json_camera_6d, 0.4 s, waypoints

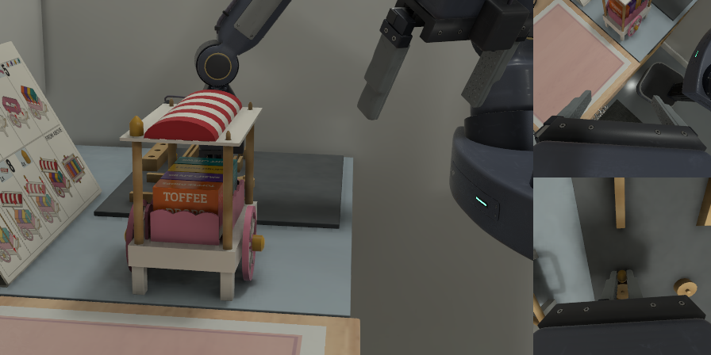R -83 31 1405, -1 96 28, 4 -28 96, 16. L 138 -71 727, -26 74 62, 85 -13 52, 110. Base. Camera 444, 2 -96 -28
{"right": {"position": [-0.083, 0.031, 1.405], "rotation": [-0.999, -0.021, 0.039, 0.043, -0.277, 0.960], "gripper": 0.016}, "left": {"position": [0.138, -0.071, 0.727], "rotation": [-0.461, -0.663, 0.590, 0.847, -0.131, 0.515], "gripper": 0.110}, "base": [0.000, 0.000, 0.000]}

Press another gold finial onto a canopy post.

{"right": {"position": [-0.078, -0.103, 1.339], "rotation": [-0.999, -0.024, 0.038, 0.043, -0.277, 0.960], "gripper": 0.000}, "left": {"position": [0.138, -0.071, 0.727], "rotation": [-0.461, -0.662, 0.590, 0.847, -0.131, 0.515], "gripper": 0.110}, "base": [0.000, 0.000, 0.000]}
